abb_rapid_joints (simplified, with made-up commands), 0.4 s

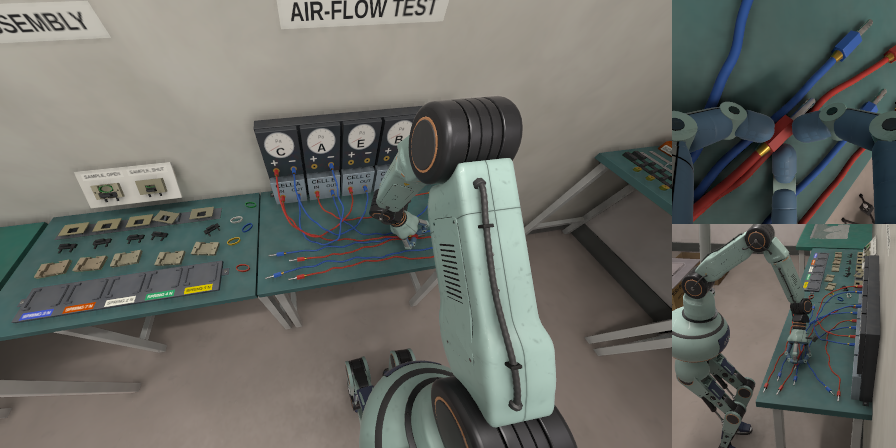R joints 1 40 111 114 -42 29, 434 -163 10, 0 -61 -79, -88 -38 30, 16, tips 0 -16 132, 13 8 132, -14 9 133. Torso joints 254. Base. Head -10 54. Camera 46 198 693, 58 -10 -81, -17 -98 0
MoveAbsJ [1.2,39.5,110.5,114.3,-42.0,28.6], v10, fine, tool0;
g_MoveTo 16.2;
Set_thumb [0.0,-16.3,132.1];
Set_index [13.3,7.5,132.3];
Set_middle [-14.3,8.6,133.2];
Set_torso [254.0];
Set_base [0.0,0.0,0.0];
Set_head [-10.0,54.0];

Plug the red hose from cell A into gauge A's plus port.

MoveAbsJ [1.2,39.8,110.5,114.2,-42.1,28.6], v10, fine, tool0;
g_MoveTo 9.2;
Set_thumb [0.0,-18.8,132.9];
Set_index [7.4,4.6,132.5];
Set_middle [-7.3,4.6,132.6];
Set_base [-0.2,-0.1,0.0];
Set_head [-10.1,53.9];
